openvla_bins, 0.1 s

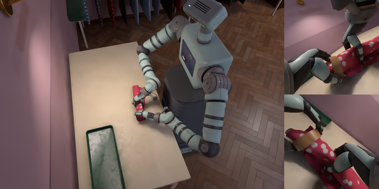R -24 78 1316, 0 71 70, -99 10 -10, 16, tips 13 23 105, 18 51 106, 3 51 105. L -7 133 1247, -49 19 85, 84 35 41, 57, tips 12 -5 105, 18 -75 106, 3 -74 105. Base. Camera 1133, 0 -59 -81

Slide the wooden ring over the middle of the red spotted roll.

128 127 126 125 134 122 3 128 128 128 128 128 128 128 128 128 128 127 128 127 125 132 133 128 128 128 128 128 128 128 128 128 128 128 128
